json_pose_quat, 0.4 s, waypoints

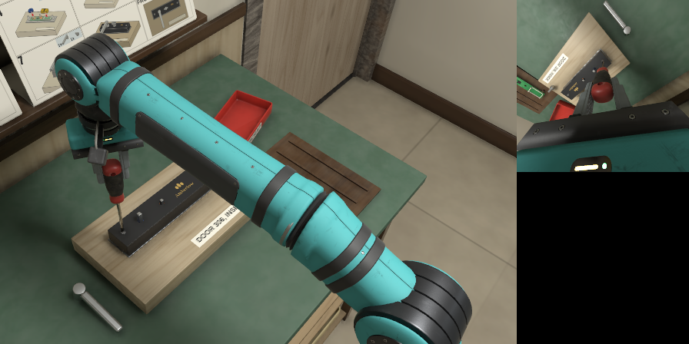R 815 117 267, 0 0 -100, 45 89 0, 31. Base. Camera 250 427 992, 41 -52 -75, -72 -69 8
{"arm": {"position": [0.815, 0.117, 0.267], "rotation": [0.000, -0.233, -0.972, -0.002], "gripper": 0.031}, "base": [0.000, 0.000, 0.000]}

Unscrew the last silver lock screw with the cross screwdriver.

{"arm": {"position": [0.813, 0.118, 0.268], "rotation": [-0.001, -0.679, -0.734, -0.002], "gripper": 0.022}}
